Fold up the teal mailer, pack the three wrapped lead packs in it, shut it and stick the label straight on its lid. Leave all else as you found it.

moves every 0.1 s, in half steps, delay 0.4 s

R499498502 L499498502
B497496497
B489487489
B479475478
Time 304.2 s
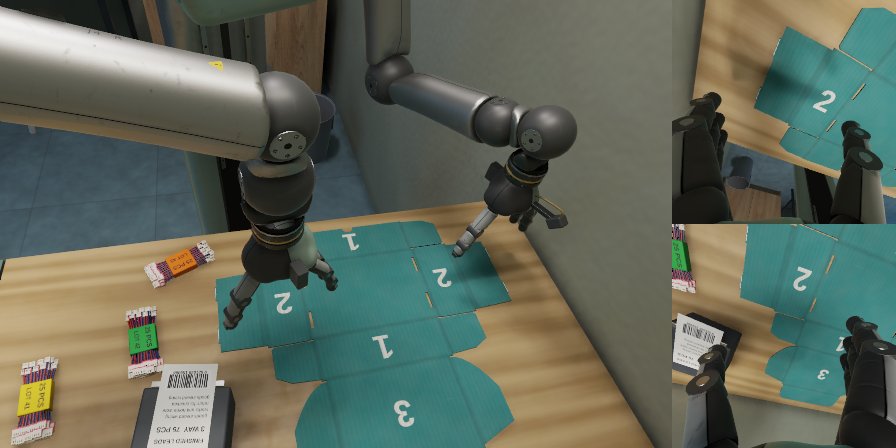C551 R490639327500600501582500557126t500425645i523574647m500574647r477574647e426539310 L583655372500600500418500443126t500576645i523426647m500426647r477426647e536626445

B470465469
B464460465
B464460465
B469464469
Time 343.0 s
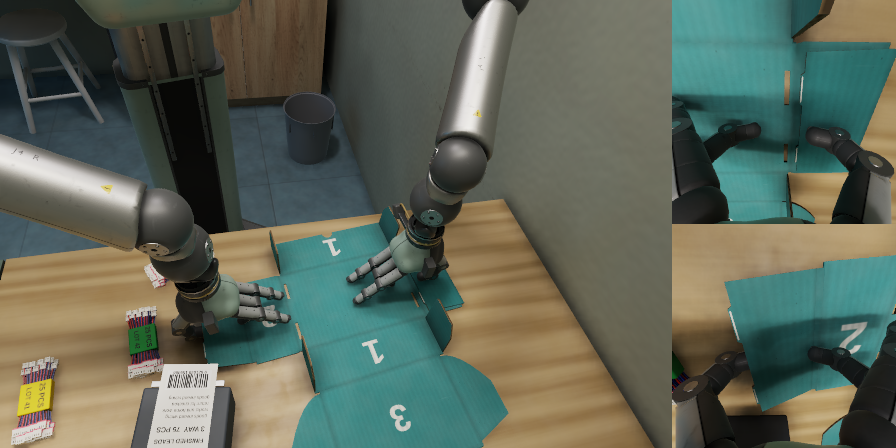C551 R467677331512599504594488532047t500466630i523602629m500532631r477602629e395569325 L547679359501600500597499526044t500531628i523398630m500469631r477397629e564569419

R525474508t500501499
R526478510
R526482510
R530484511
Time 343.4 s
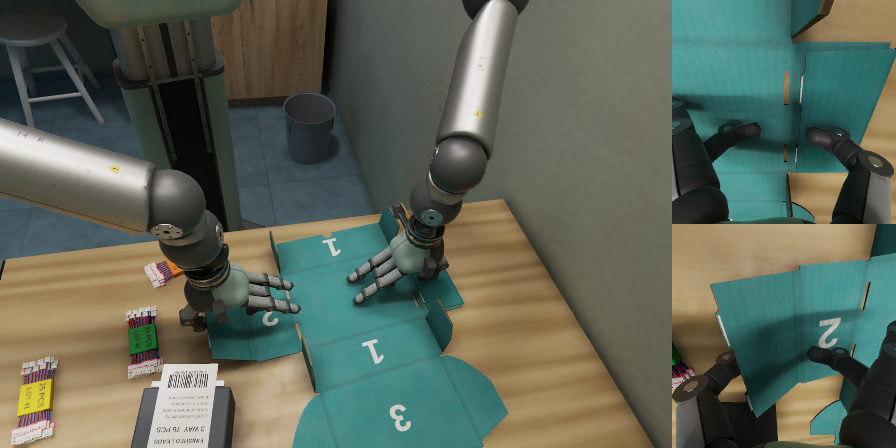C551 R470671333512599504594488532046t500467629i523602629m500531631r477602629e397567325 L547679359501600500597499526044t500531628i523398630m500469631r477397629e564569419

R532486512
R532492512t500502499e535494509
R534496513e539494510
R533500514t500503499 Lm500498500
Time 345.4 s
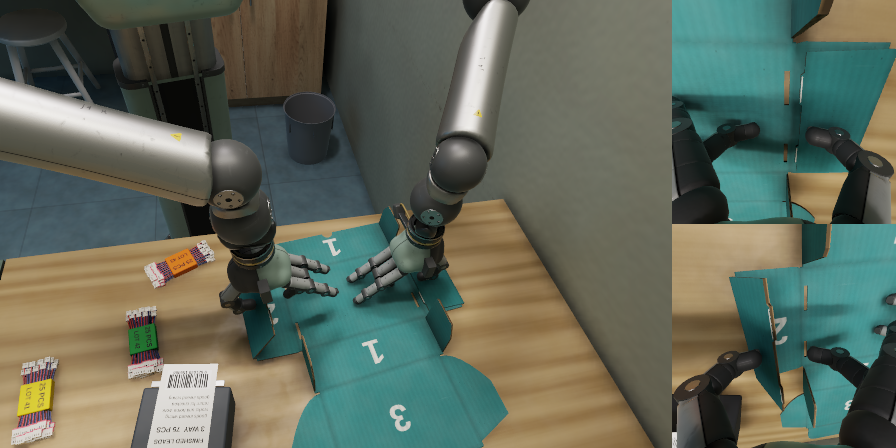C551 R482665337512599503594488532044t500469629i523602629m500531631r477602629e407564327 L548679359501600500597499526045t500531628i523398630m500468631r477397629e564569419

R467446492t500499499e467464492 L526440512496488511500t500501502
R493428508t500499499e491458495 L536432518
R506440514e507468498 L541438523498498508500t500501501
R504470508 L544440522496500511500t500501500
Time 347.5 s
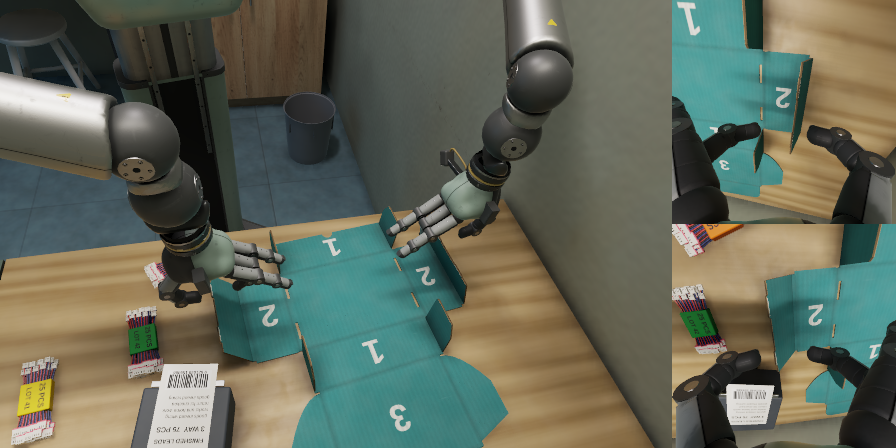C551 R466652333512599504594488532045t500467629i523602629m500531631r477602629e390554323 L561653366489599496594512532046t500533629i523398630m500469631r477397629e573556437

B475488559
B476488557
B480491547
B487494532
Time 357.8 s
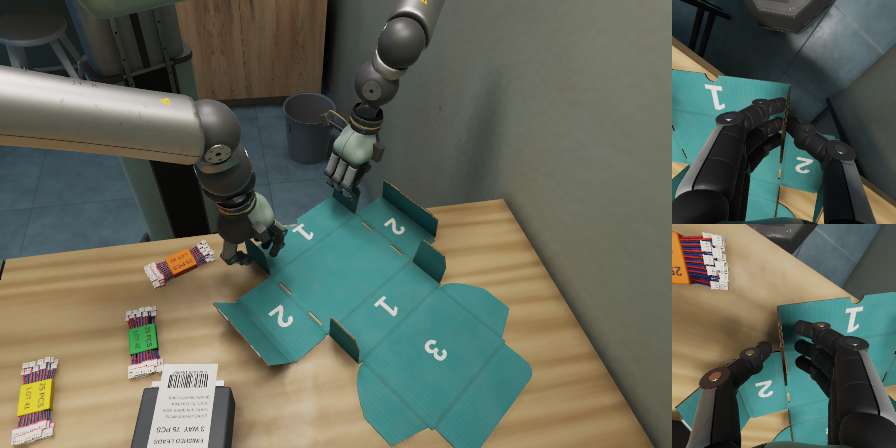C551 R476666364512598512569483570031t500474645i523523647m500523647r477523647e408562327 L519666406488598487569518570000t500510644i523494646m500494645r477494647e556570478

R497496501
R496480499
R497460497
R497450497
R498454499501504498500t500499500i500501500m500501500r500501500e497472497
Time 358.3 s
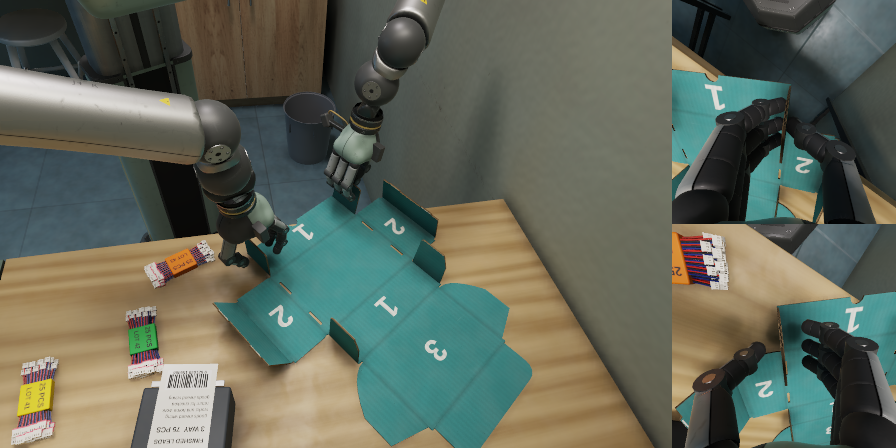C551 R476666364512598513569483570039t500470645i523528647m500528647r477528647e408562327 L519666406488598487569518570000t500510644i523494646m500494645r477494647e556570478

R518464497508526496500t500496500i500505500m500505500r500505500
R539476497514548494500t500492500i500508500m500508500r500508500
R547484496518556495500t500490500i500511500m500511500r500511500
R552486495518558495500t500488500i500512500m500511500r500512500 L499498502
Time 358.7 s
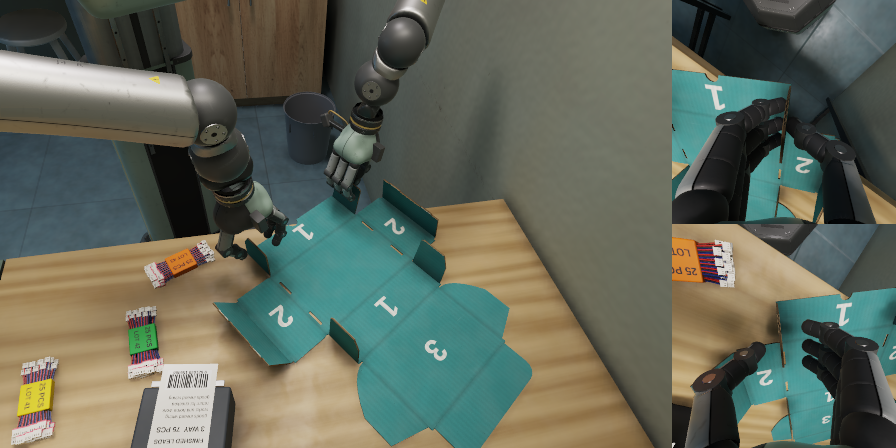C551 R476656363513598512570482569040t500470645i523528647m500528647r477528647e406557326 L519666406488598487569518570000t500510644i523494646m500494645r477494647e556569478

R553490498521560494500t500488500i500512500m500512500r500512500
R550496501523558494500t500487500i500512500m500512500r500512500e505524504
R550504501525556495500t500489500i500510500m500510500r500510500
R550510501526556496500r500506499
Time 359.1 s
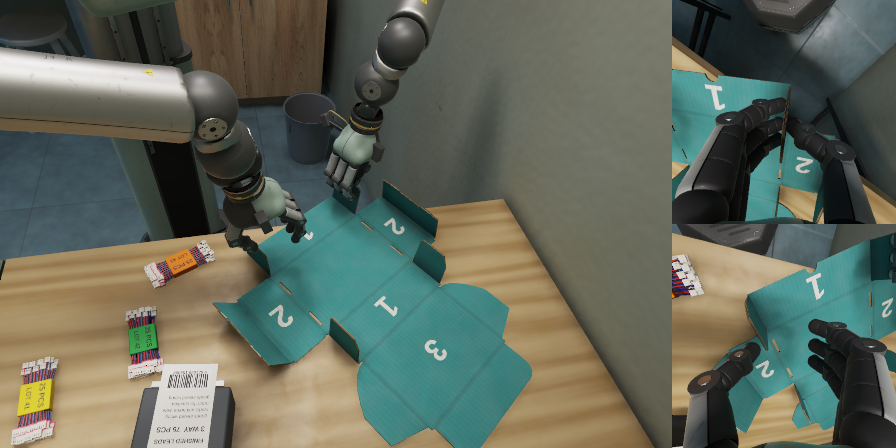C551 R487652362522596517590473534060t500461645i523539647m500539647r477539647e405560326 L519666406488598487569518570000t500510644i523494646m500494645r477494647e556569478

R549516505528556498500i500503499
R546522506528554498500
R546524506530554499500 Li500506498m500504499r500510496
R542526505532552499500
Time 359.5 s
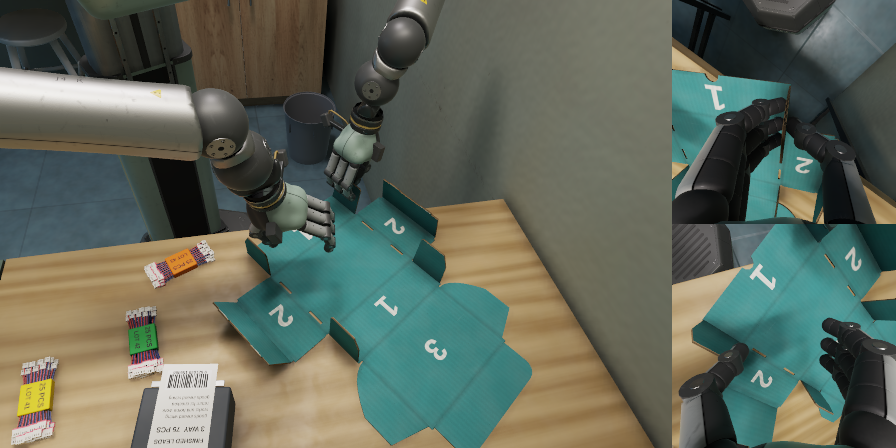C551 R498653362534591522594468488084t500448645i523551647m500551647r477551647e405567327 L519666407488598487570518570000t500510644i523494646m500494645r477494647e556570478

R540524506530548499500e507542517
R534518504525540499500
R524514503521530500500
R516508503515520498500
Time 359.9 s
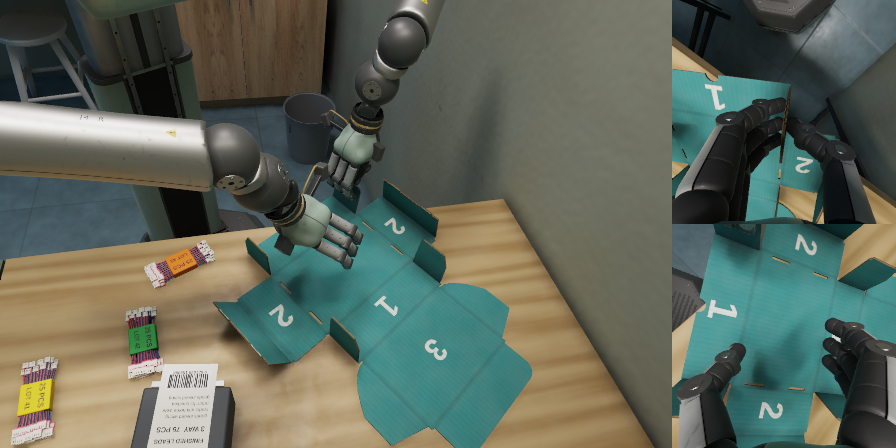C551 R509658363544586527580476445087t500447645i523552646m500552647r477552646e407578330 L519666407488598487570518570000t500510644i523494646m500494646r477494647e556570478

R508502502
hold
R498498499500500500500
hold
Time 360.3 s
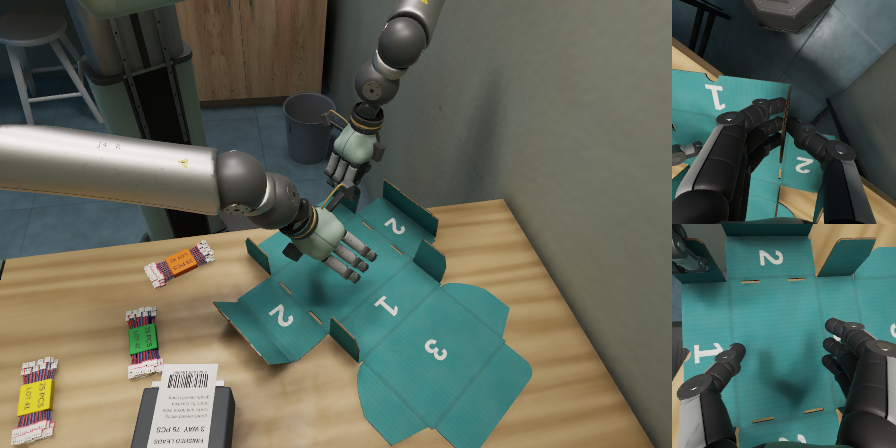C551 R516662364550581529565487425087t500447645i523552646m500552647r477552646e408584333 L519666407488598487570518570000t500510645i523494646m500494646r477494647e556570478

hold
hold
hold
L497500501
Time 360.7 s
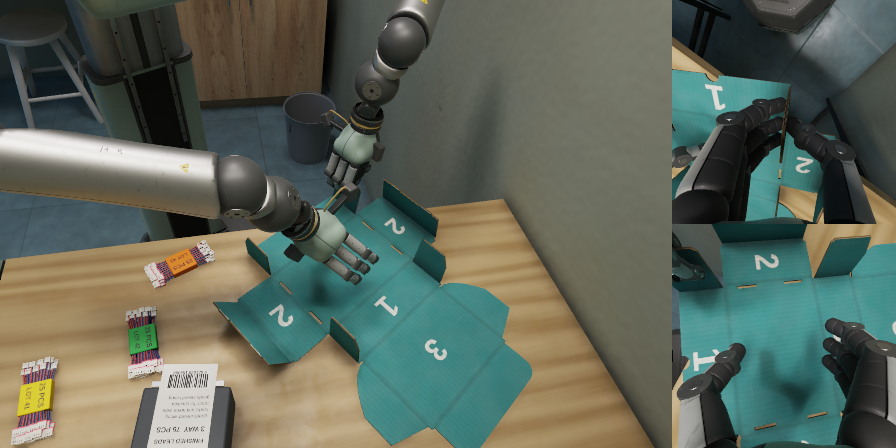C551 R516662364551581529564488424087t500447645i523552646m500552647r477552646e408584333 L519666407488598487570518570000t500510645i523494646m500494646r477494647e556570478

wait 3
R506518508
R512538516
R515546519
R516544517
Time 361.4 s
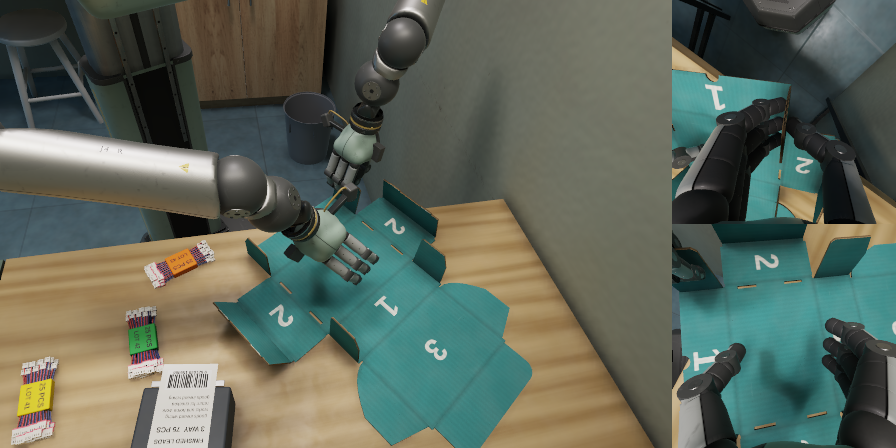C551 R516662364551581529564488424087t500447645i523552646m500552647r477552646e408584333 L519667407488598487570518570000t500510645i523494646m500494646r477494647e556570478

R509532511
R500522506
R497514501
R497520503
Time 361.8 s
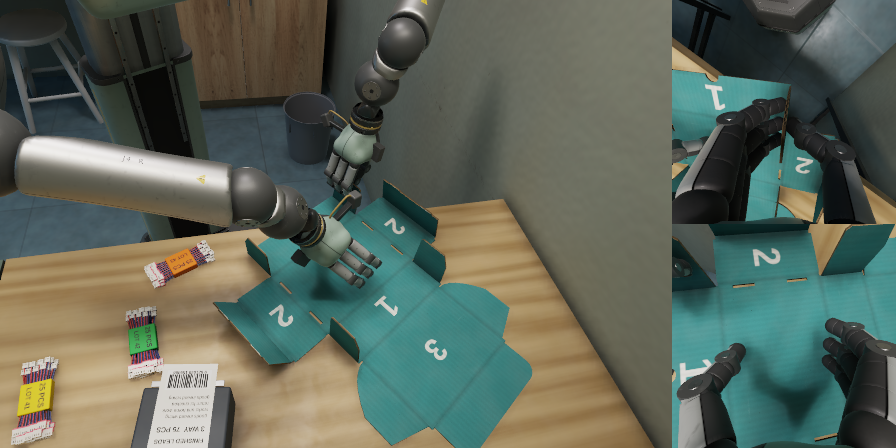C551 R520671367551581530564488424087t500447645i523552646m500552647r477552646e412589338 L519667407488598487570518570000t500510645i523494647m500494646r477494647e556570478

R497528503r500500501
R497534503
Rr500501501
Rt500501500
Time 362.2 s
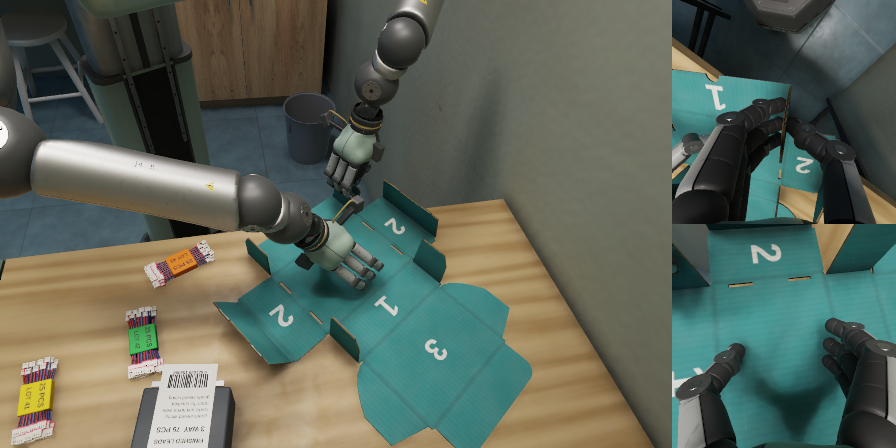C551 R521673367551581530564488424087t500446645i523552646m500552647r477552646e414590339 L518667407488598487570517570000t500510645i523494647m500494646r477494647e556570478

hold
Rr500501502
Rt500502501 L500498500
L505494491
L510488482
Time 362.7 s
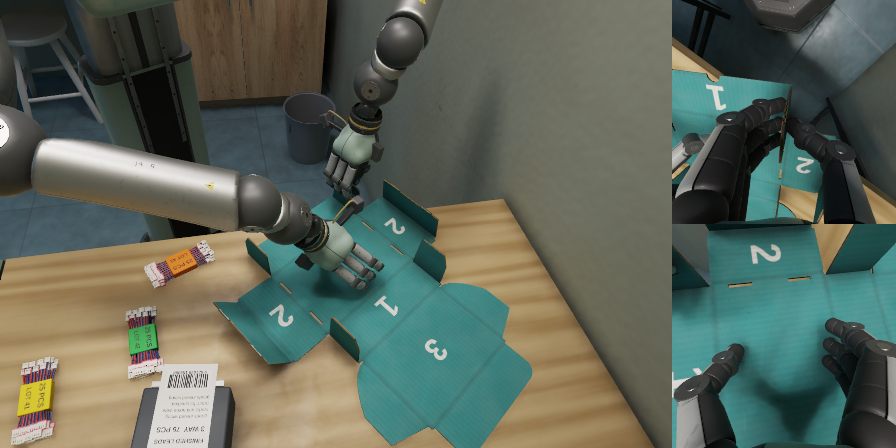C551 R521673367551581530564488424088t500445644i523552646m500552647r477551646e414590339 L518667407488598487570517570000t500510645i523494647m500494646r477494647e556570477

Rt500502502r500502502 L518484474
Rt500502502 L526484470
Rt500502502 L531488468
L533492466i500505498r500511494
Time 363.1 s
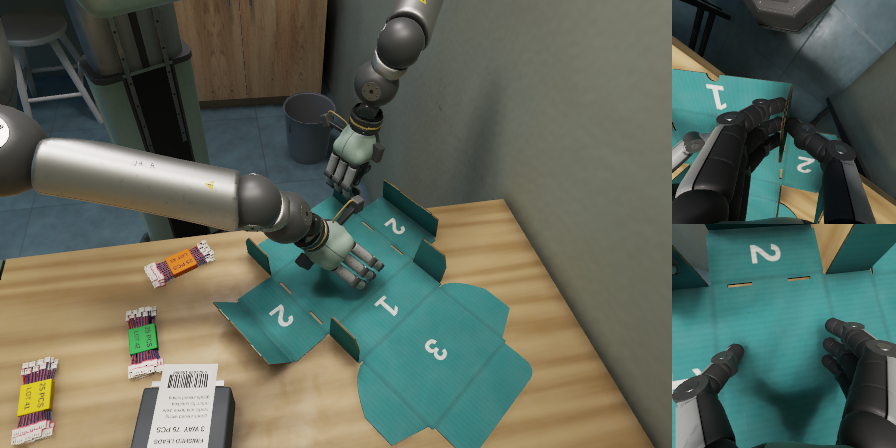C551 R521673367551581529564487424088t500445644i523552646m500552647r477552646e414591339 L519666406488598488570517570000t500510645i523494646m500494646r477494647e556570477

Rt500499501r500498501 L534496464
Rr500497501 L534504464e498494479
Rt500498501 L531510466r500514493
Rr500496501 L531514468
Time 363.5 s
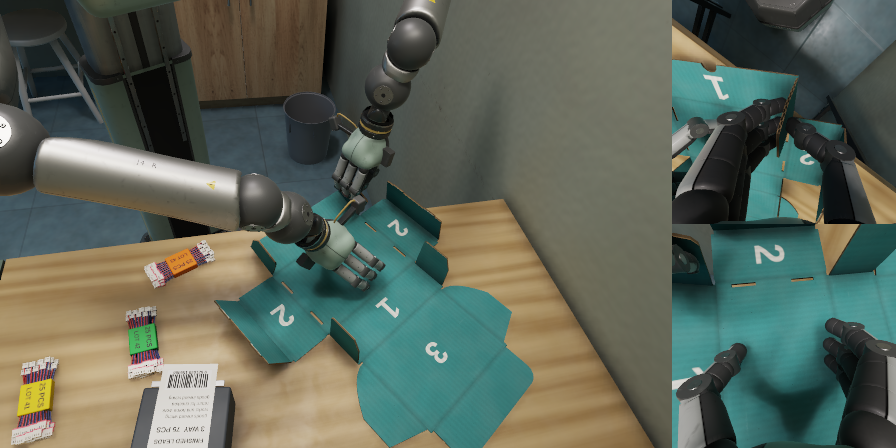C551 R521673367551580530563488424085t500448645i523552646m500552647r477555647e414591339 L523664401487599488570517570000t500510644i523495646m500493646r477493648e556569474

Rt500497501r500496501 L528520471
Rr500495501 L525526472
L523530474
Rt500497500r500495501 L519530479t500493497i500503499m500504498r500512494
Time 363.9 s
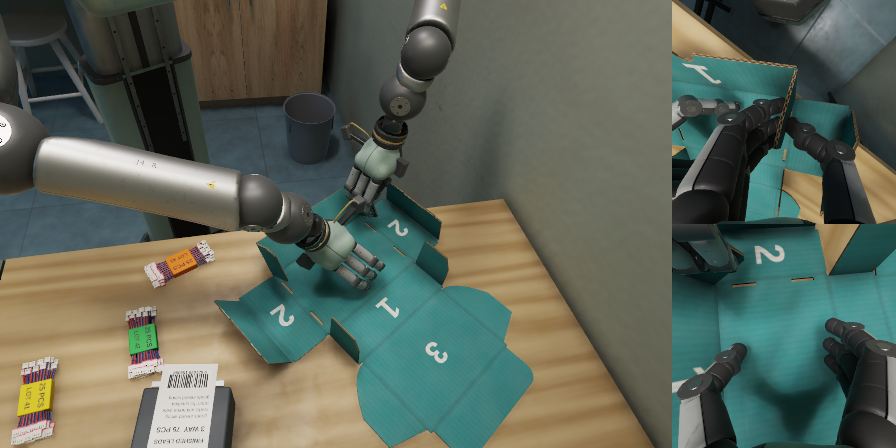C551 R521673367551580530563488424085t500448645i523552646m500552647r477555647e414591339 L529665395487599488570517570000t500508643i523495646m500493646r477492648e555568468

Rr500495501 L513522485t500497499i500501499m500501499r500504498
Rt500497500 Lt500501500i500499500m500499500r500499500
Rr500495501
R489536507497500501500 Li500499500m500499500
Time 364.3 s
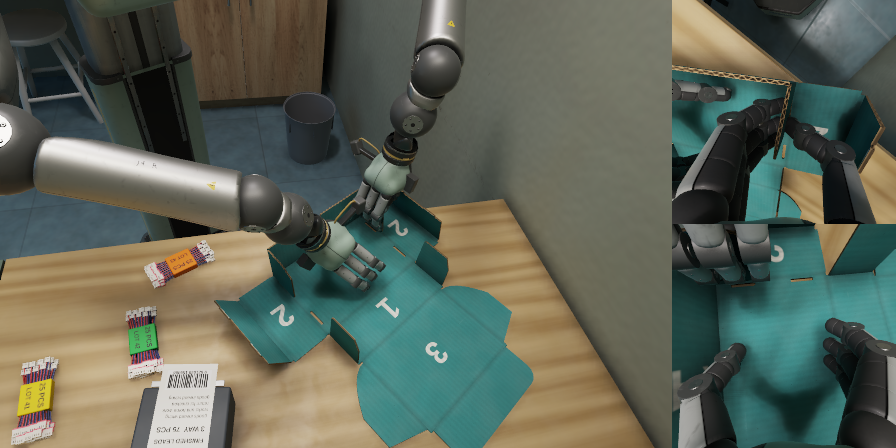C551 R522673367551580530563488424086t500447645i523552646m500552647r477554647e414590339 L534671390487598488570517569000t500509643i523495646m500493646r477492648e554571465

Lt500501500i500499500m500499500r500499500
Rt500498500r500495501 Lt500504500i500495500m500496500r500496499
Lt500508501i500491500m500493500r500492499
Rr500494501 Lt500512501i500488500m500490500r500490498
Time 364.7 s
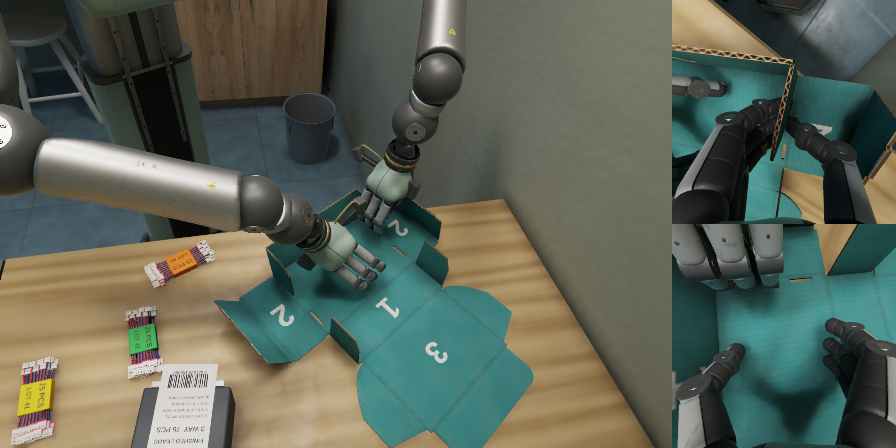C551 R522673367552580530563488424087t500446645i523552646m500552647r477553646e414591339 L534672389488598488570517570001t500510644i523494646m500491646r477490648e554571464

Lt500512501i500488500m500490500r500490499
Lt500508501r500494500
Lt500503500r500497500
Rr500493501 L503498499t500501500m500498500
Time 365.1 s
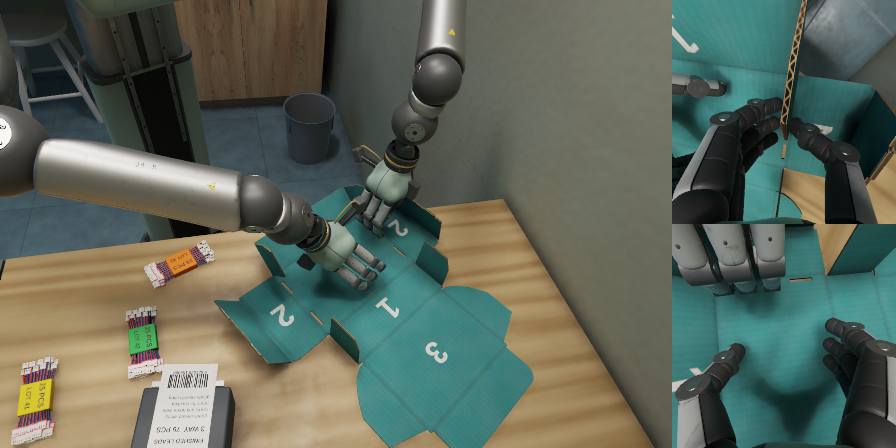C551 R522673367552580530563488424087t500447645i523552646m500552647r477553646e414591339 L534672389488598487570517570013t500516644i523486646m500485646r477484647e554571464

L512490489t500501500i500498500m500498500r500499500
L524482478t500502500m500498500r500498500
L529480473t500502500
L528482477
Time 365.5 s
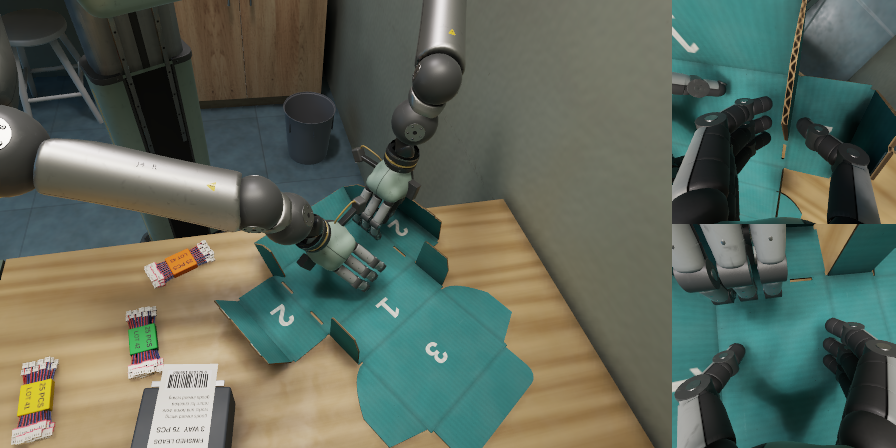C551 R522673367552580530563488424087t500446645i523552646m500552647r477553646e414591339 L535672389488598487569517570027t500523645i523478646m500478646r477478647e554571464

Rr500492502 L517488486m500499500
hold
hold
hold
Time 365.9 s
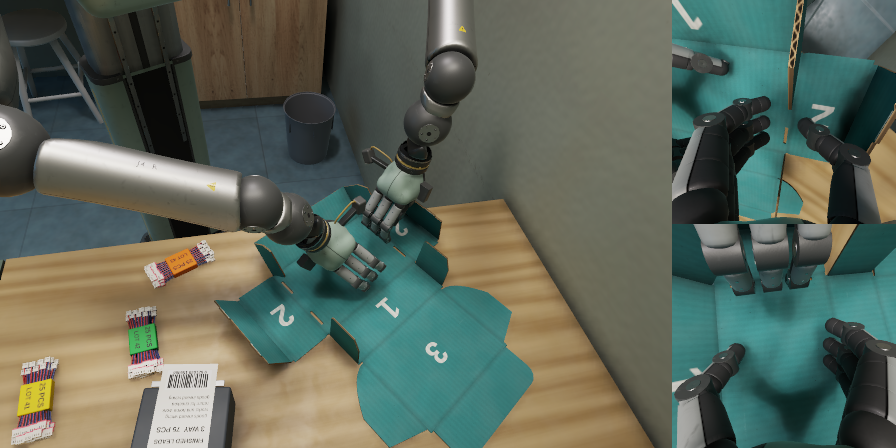C551 R522673367552580530563488424087t500446645i523552646m500552647r477553646e414591339 L540668384488598487569517570031t500525645i523477646m500477646r477477647e554569461

Rt500497501
Rr500491501 L502502501
L504502501
L504502501
Rt500498501 L502502501
hold
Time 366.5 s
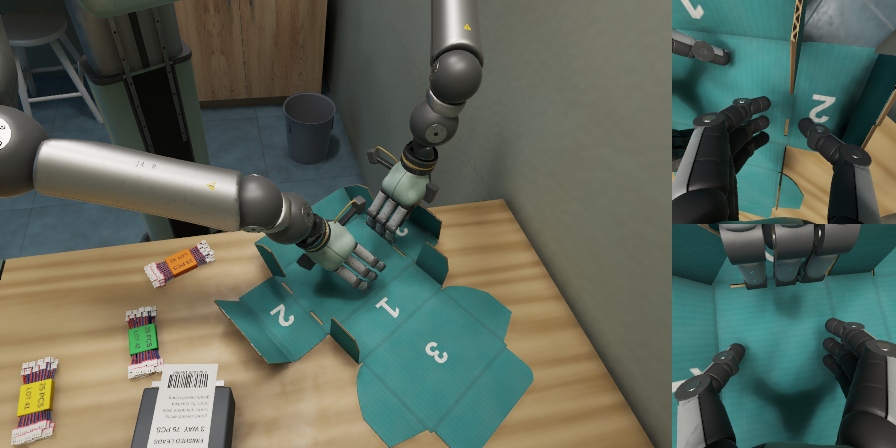C551 R522673367552580530563487423087t500446645i523552646m500552647r477553647e414591339 L541667383488598487570517570032t500525645i523477646m500476646r477476647e553569460

hold
Rr500491501 L512498508503502499500
L526496518506502495500
L533496523506502495500
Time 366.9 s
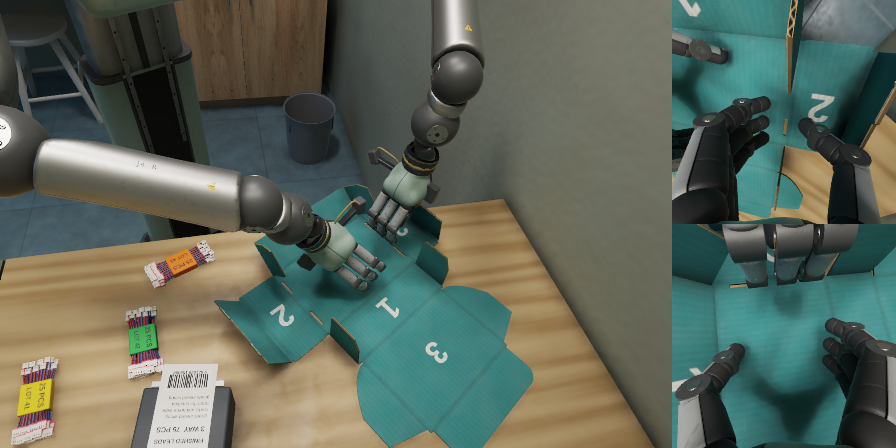C551 R522673367552580530563488424087t500446645i523552646m500552647r477553647e414591339 L541668384488598487569517570032t500525645i523477646m500476646r477476647e553569460

L533496523506504495500
L532494525506502495500e504484508
L531492528506500494500
L530496530
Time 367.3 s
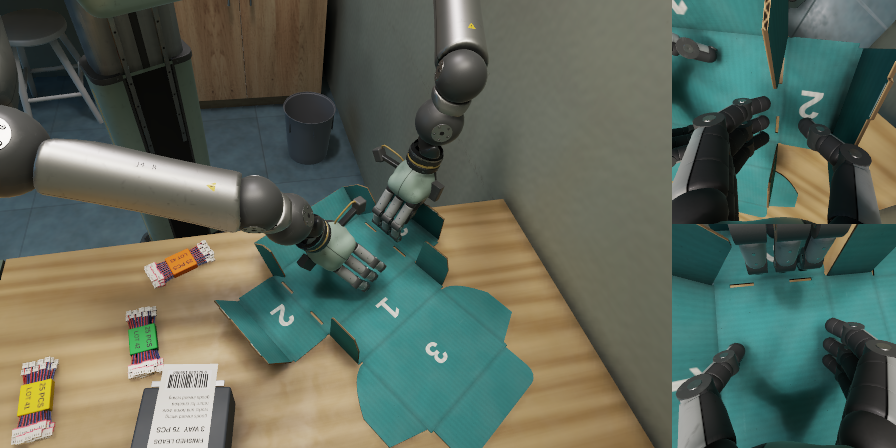C551 R522673367552580530563488424087t500446645i523552646m500552647r477552647e414591339 L545667387490599490571514569032t500525645i523477646m500476646r477476647e554568461

L530502530
L532510531
L530518530
Rt500499500r500490501 L525526527t500501500
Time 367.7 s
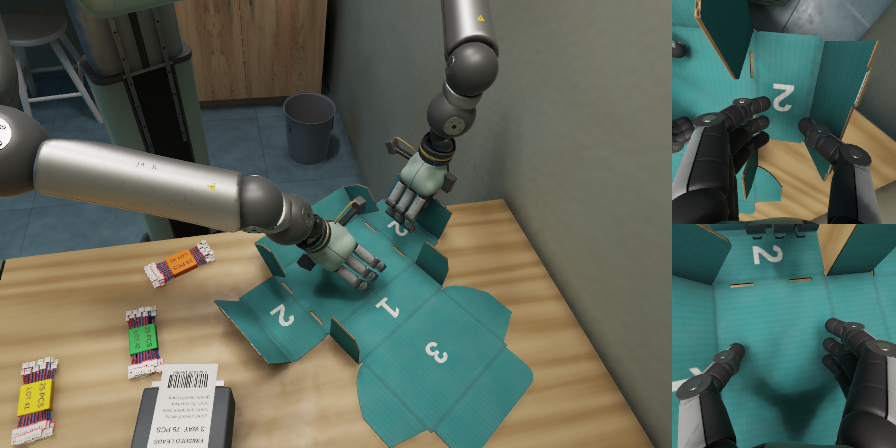C551 R522673367552580530563488424087t500446645i523552646m500552647r477552647e414591339 L552666392494600494572509569032t500525645i523477646m500476646r477476647e555565464

L523530522
L515520513
L501504503t500502501
L487484488t500502501
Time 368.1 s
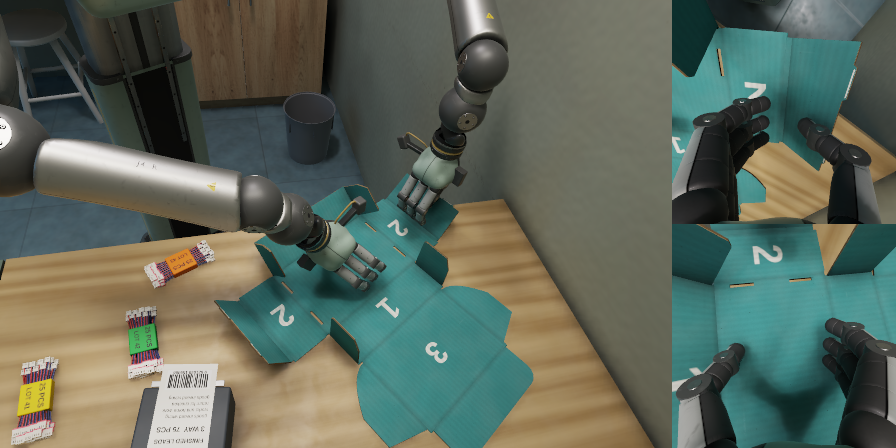C551 R522673367552580530563488424087t500446645i523552646m500552647r477552647e414590339 L559669399494600494572509569031t500524644i523477646m500476646r477476647e556566468

L476470476t500502501
L468470467
L463480464t500500499
L460492459497500503500t500499499
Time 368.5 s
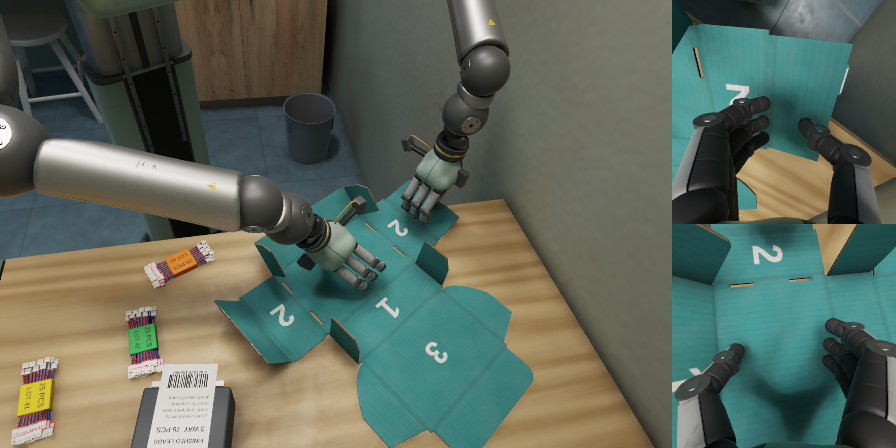C551 R522673367552580530563487423088t500446645i523552646m500552647r477552647e414591339 L559671400494600494572509569032t500526645i523477646m500476646r477476647e556567469

L460502454494500506500e492504472
L462506453491500508500e492506472
L471504451491500508500
Rr500489501 L495502448
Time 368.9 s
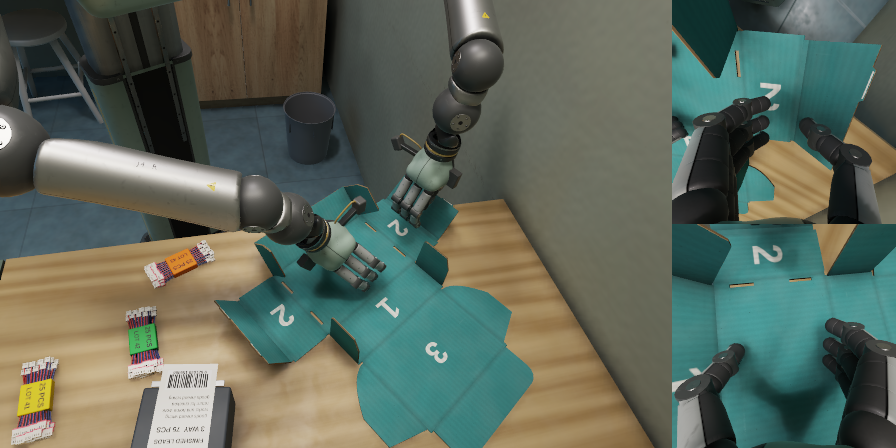C551 R522673367552580530563487423087t500446645i523552646m500552647r477553647e414591339 L553666393494600494572509569033t500526645i523477646m500476646r477476647e555566465

L520502450
L521500467
hold
Rt500500501
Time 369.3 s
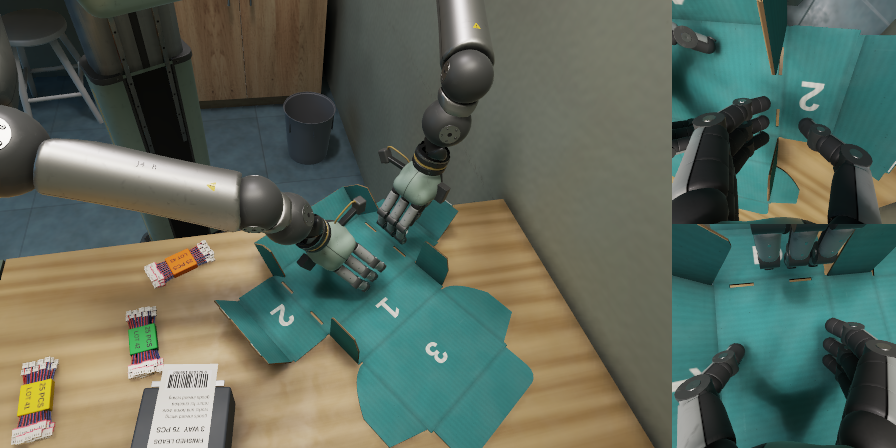C551 R522673367552580530563487423087t500446645i523552646m500552647r477553647e414591339 L546667381488599488571517568032t500525645i523477646m500476646r477476647e553567457

hold
hold
hold
L515502486
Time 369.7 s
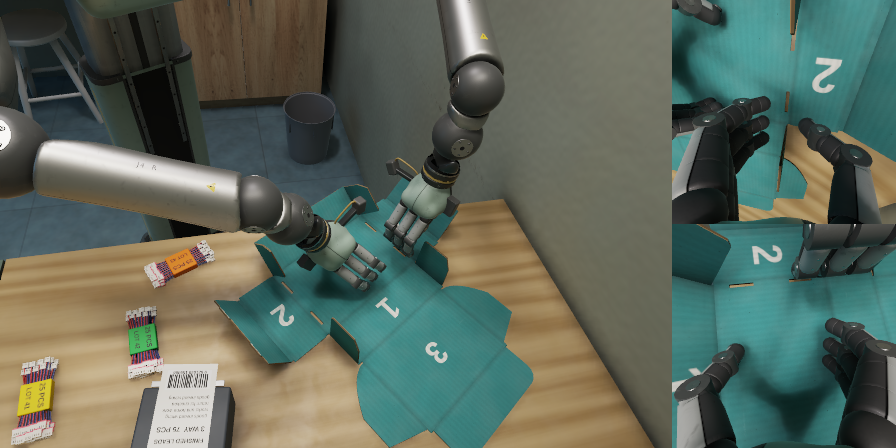C551 R522673367552580530563487423088t500446645i523552646m500552647r477552646e414591339 L549667377488599488571517568032t500525645i523477646m500476646r477476647e551567453

Rt500500501 L530500470
L536498463
Rr500488501 L536500465t500499500i500501500m500501500r500502500
L537500468t500496500i500504500m500504500r500505500
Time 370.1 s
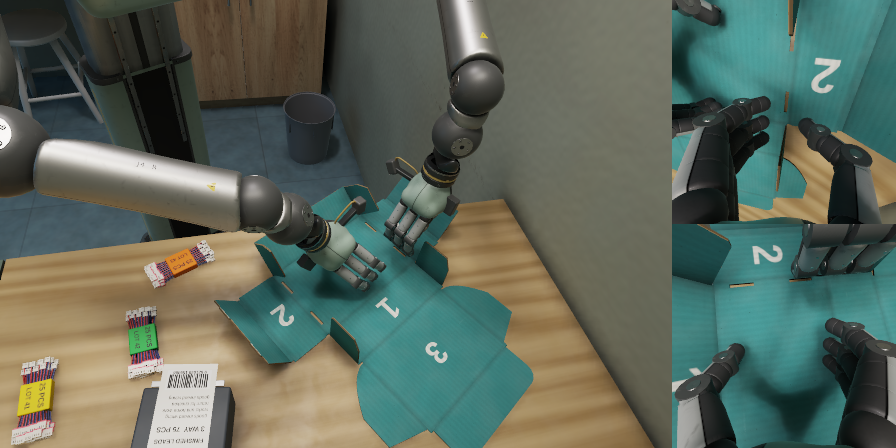C551 R522673367552580530563488423087t500446645i523552646m500552647r477553646e414591339 L550667376488599488571517568032t500525645i523477646m500476646r477476647e551568451

L535500469500500500500r500505500
L521500479t500496500i500504500m500504500r500505500
L506500494t500496500i500504500m500504500r500505500
Lt500496500i500504500m500504500r500505500
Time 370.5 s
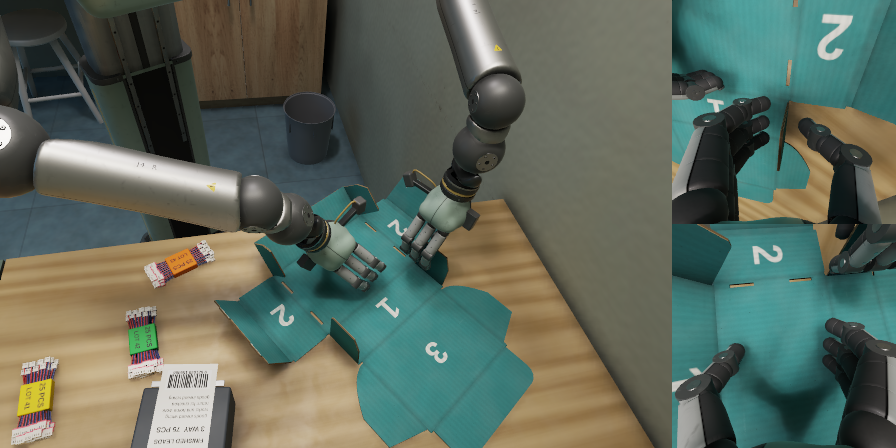C551 R522673367552580530563488424087t500446645i523552646m500552647r477552646e414591339 L558667368488599488571517568030t500525644i523478646m500477646r477478647e546568441

Lt500496500i500504500m500504500r500505500
Rt500501501 Lt500496500i500504500m500504500r500505499
Rr500488501 Lt500496500i500504500m500504500r500505499
Lt500496500i500504500m500504500r500505500
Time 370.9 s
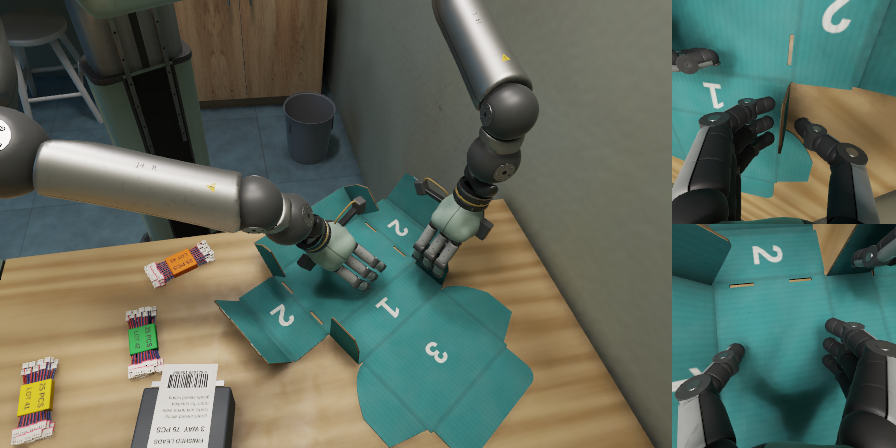C551 R522673367552580530563488424088t500446645i523552646m500552647r477552646e414591339 L560667365488599488571517568020t500520644i523483646m500482646r477484647e543568437

Lt500496500i500504500m500505500
Lt500496500i500504500m500505500r500504500
Lt500496500i500504500m500505500r500505500
Lt500496500i500504500m500505500
